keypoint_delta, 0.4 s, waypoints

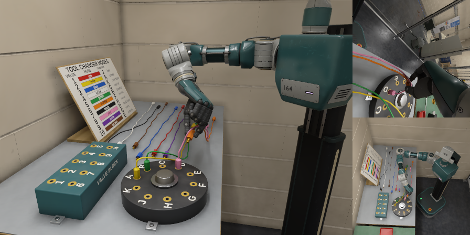R 47 256 635, -26 91 -33, 86 6 -51, 4, tips 16 33 125, 16 58 126, 7 45 63, -10 43 56, -21 42 51. Base. Camera 404, 0 32 95, 100 -1 0

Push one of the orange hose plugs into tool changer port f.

R482462449530518553519517552t501525491i503476490m500500500r500501500l500500500 B500500500
